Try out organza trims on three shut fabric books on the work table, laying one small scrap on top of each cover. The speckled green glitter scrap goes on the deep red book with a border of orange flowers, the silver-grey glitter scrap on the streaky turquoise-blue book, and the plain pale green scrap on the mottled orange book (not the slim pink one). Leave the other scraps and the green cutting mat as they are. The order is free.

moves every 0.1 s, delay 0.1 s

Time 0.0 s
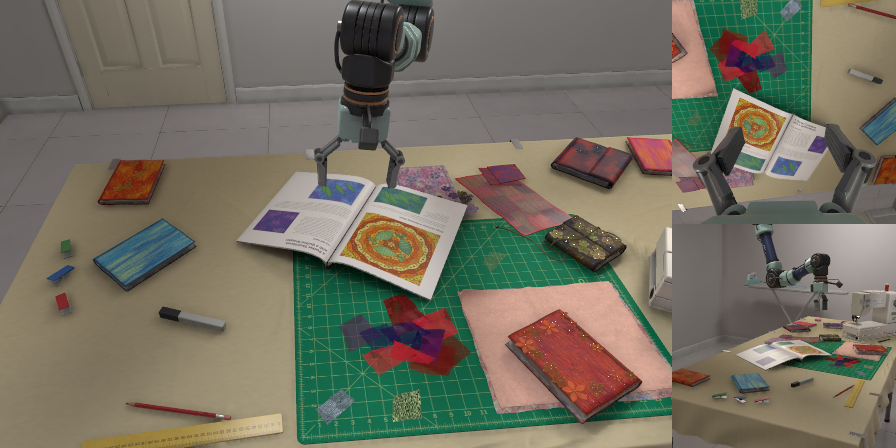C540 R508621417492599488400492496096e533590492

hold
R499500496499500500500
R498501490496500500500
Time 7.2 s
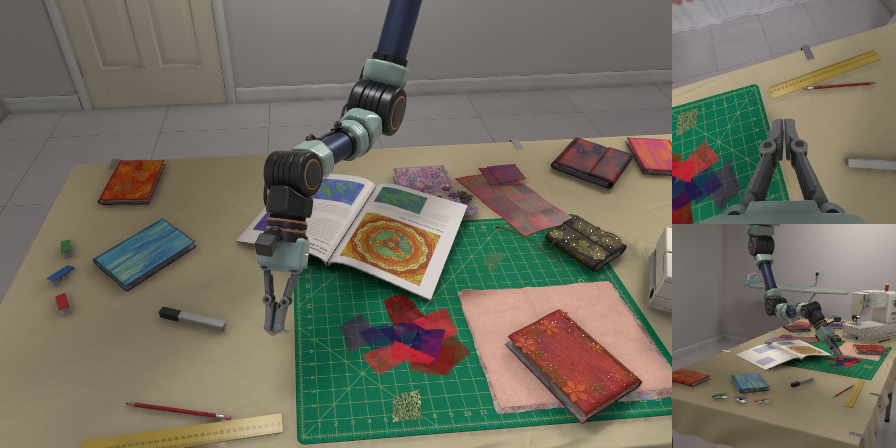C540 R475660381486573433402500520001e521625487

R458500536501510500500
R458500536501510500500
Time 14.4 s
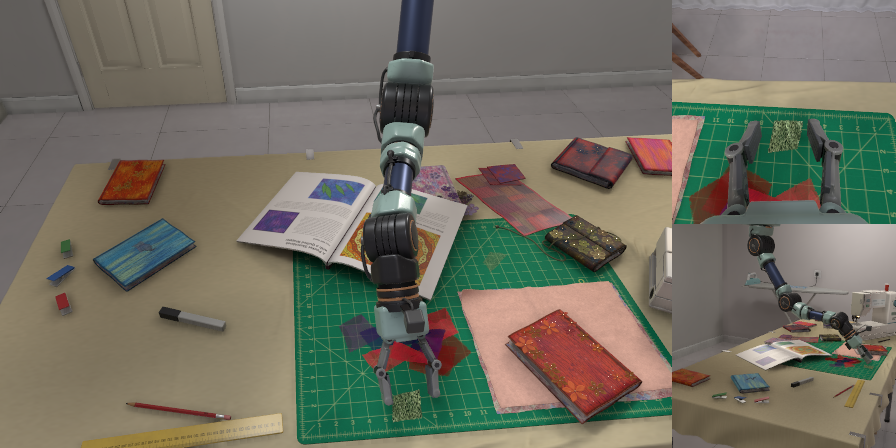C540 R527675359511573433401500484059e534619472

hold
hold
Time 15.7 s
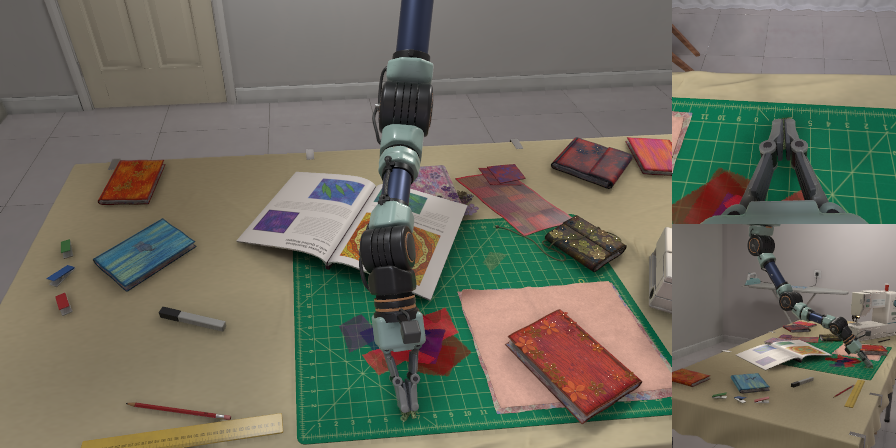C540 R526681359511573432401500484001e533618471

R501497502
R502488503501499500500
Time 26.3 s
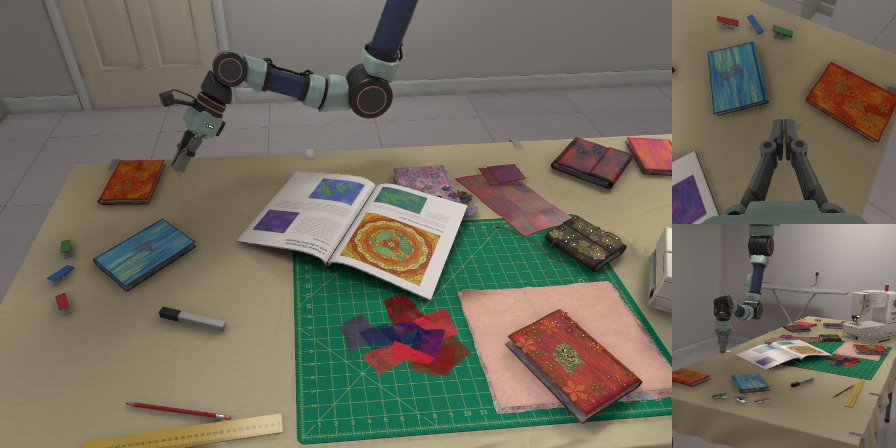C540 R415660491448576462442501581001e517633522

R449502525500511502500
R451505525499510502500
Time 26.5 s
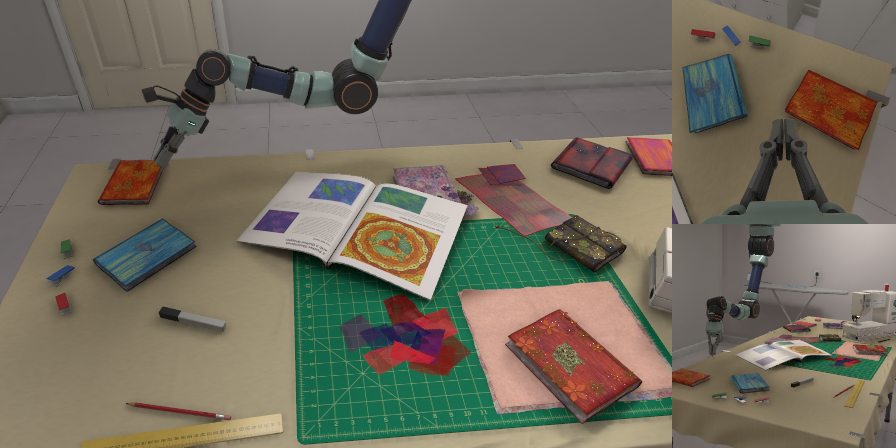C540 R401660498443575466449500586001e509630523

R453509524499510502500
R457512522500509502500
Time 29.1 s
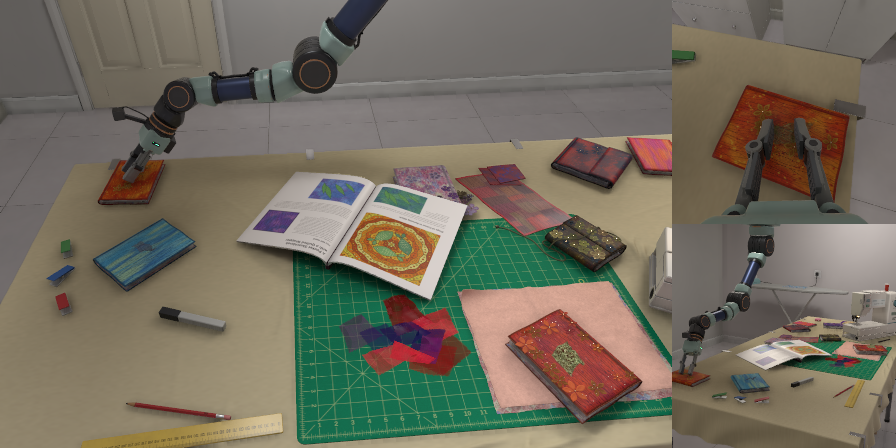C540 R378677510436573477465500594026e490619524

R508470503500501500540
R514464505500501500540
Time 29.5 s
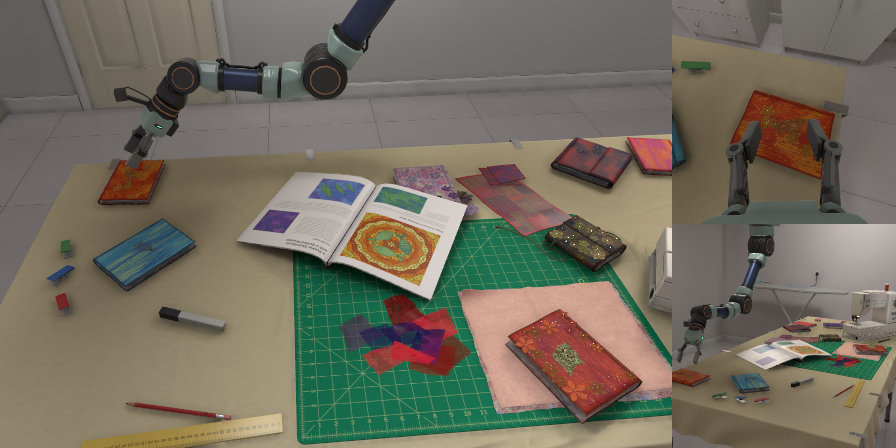C540 R382665511436573477466500594066e495623525

R524468510500501499500
R522475508500501499500
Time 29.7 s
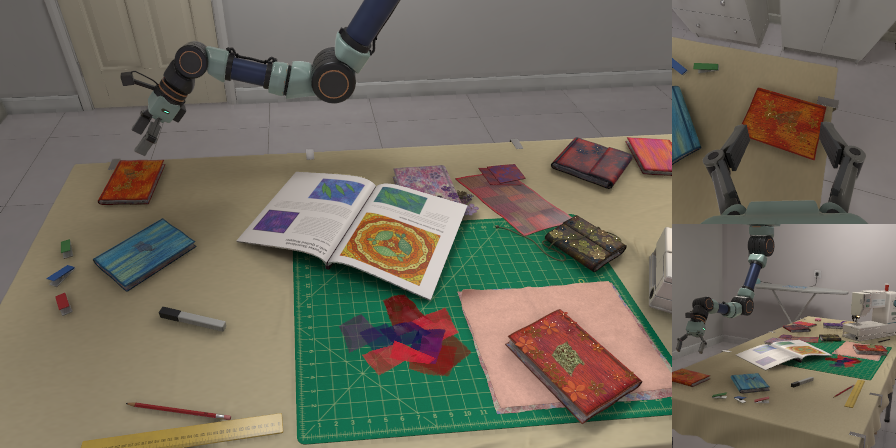C540 R388657514436573478467500594093e500626525

R515484506
R510491504500500499500
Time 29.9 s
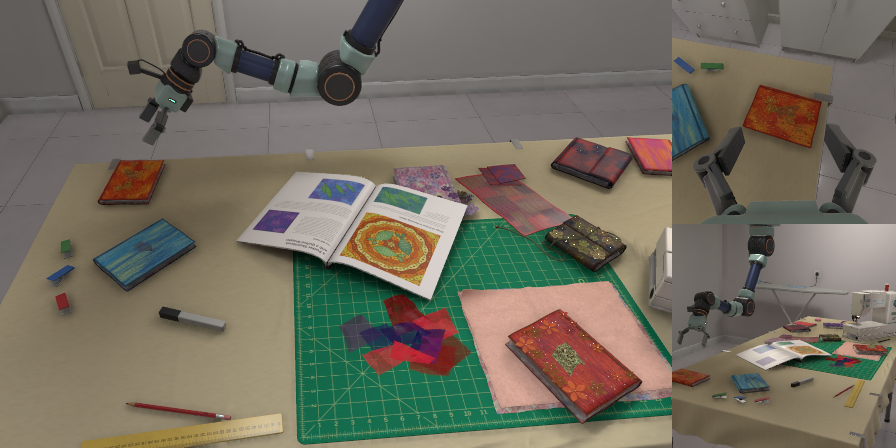C540 R392652515436574479468500595096e503628526

R504495502500500499500
hold
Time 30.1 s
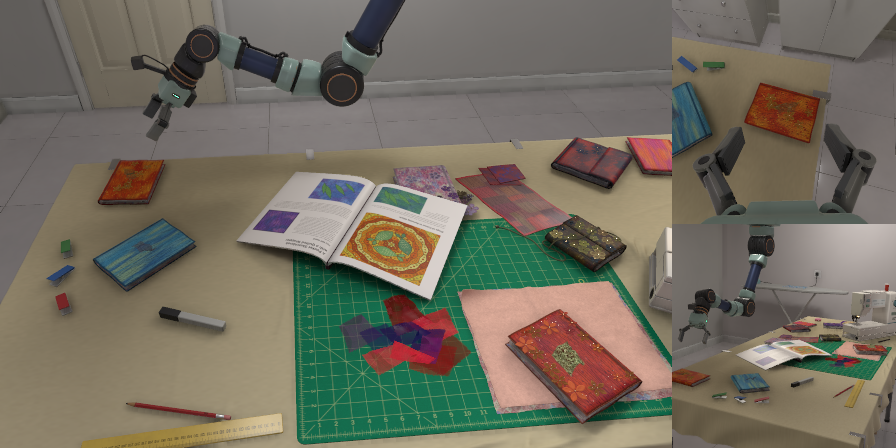C540 R394651516436574479468500595096e504628526

hold
hold
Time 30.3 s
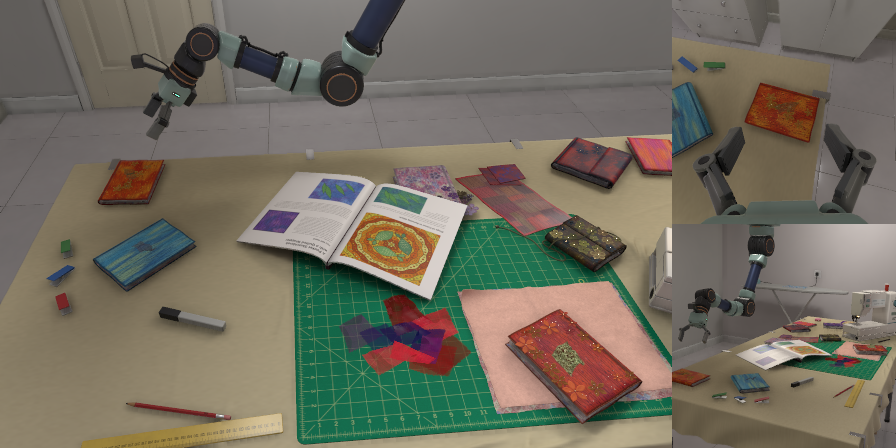C540 R394650516437574479468500595096e504628526

hold
hold
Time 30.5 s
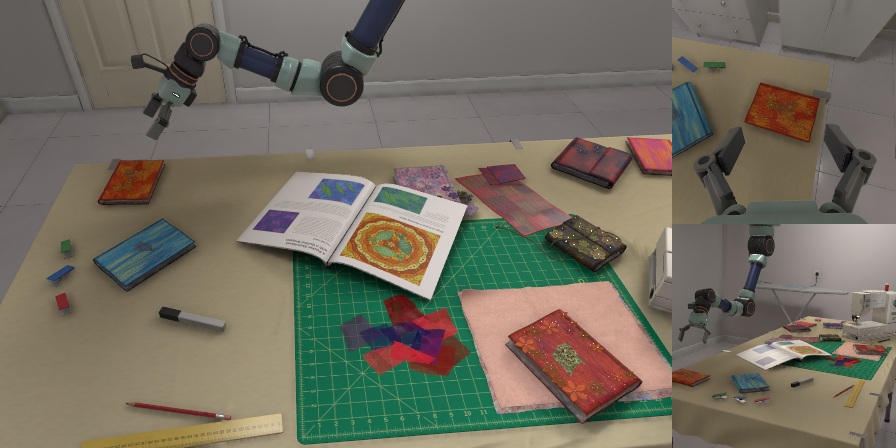C540 R394650516437574479468500595096e504628526

hold
hold
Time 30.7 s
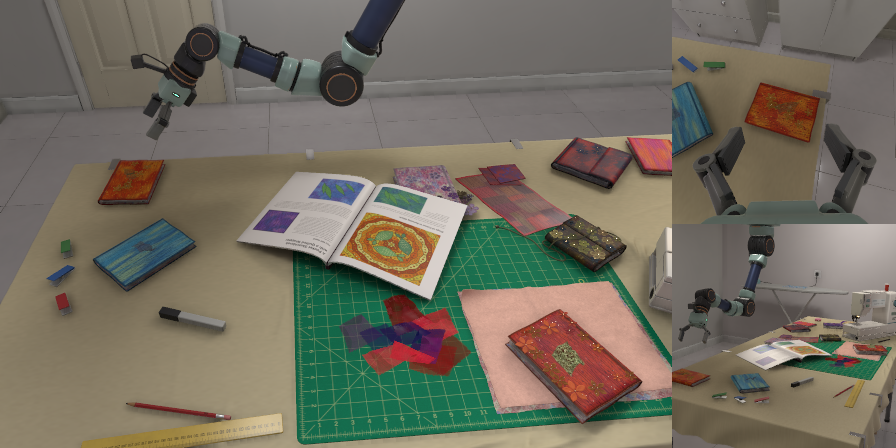C540 R394650516437574479468500595096e504628526

hold
hold
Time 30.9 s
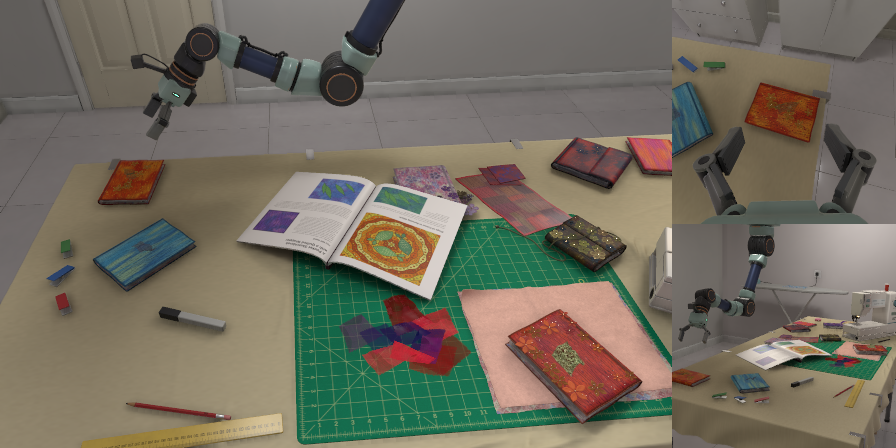C540 R394651516437574479468500595096e504628526

done
